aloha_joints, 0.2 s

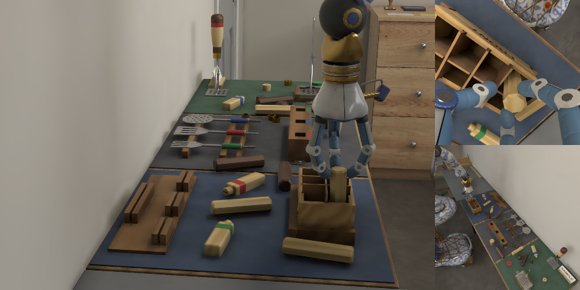R joints 10 21 20 131 -14 31 -75, 387 49 118, -2 0 -100, -12 99 0, 30, tips 0 -22 146, 20 11 147, -20 12 147. Torso joints 576. Base. Camera 455 1135 512, 12 -94 -32, -99 -12 0
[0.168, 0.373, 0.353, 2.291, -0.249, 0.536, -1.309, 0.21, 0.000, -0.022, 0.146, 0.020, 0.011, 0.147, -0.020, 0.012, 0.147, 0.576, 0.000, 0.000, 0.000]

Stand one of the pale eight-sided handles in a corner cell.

[0.163, 0.384, 0.347, 2.294, -0.258, 0.521, -1.303, 0.11, 0.000, -0.025, 0.146, 0.016, 0.013, 0.145, -0.015, 0.012, 0.145, 0.576, 0.000, 0.000, 0.000]
